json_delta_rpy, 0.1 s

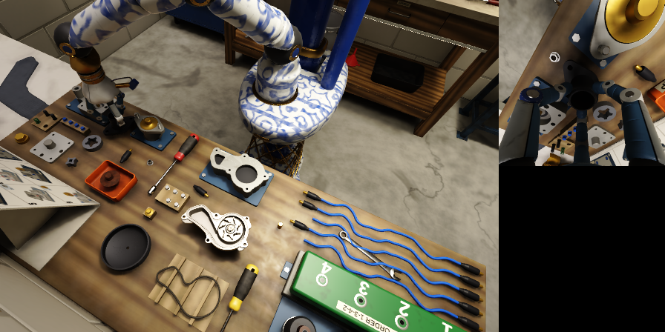R 432 -372 53, 0 0 -100, 98 19 0, 35, tips 0 -25 146, 23 13 146, -22 12 146. Base. Camera 753 231 671, -50 -22 -84, -47 88 5

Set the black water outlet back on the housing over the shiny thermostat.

{"arm": {"position": {"x": -0.4, "y": 0.9, "z": 22.7}, "rotation": {"roll": 0.0, "pitch": 0.0, "yaw": -0.8}, "grip": 0.14}}
